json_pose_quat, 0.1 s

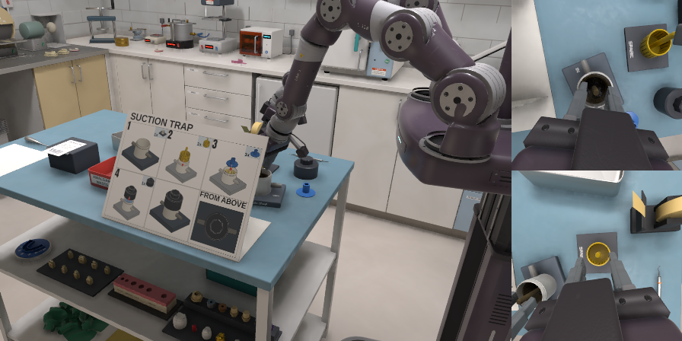R 550 -229 122, 43 -3 -90, -8 -100 0, 44. L 507 -49 103, 38 -20 -90, -48 -88 0, 34. Base. Camera 253 1008 613, 22 -87 -43, -97 -26 3
{"right": {"position": [0.550, -0.229, 0.122], "rotation": [0.008, 0.975, -0.039, 0.220], "gripper": 0.044}, "left": {"position": [0.507, -0.049, 0.103], "rotation": [0.054, 0.946, -0.241, 0.212], "gripper": 0.034}, "base": [0.000, 0.000, 0.000]}

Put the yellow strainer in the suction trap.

{"right": {"rotation": [0.009, 0.975, -0.039, 0.220]}, "left": {"position": [0.507, -0.049, 0.099], "rotation": [0.054, 0.945, -0.240, 0.214]}}
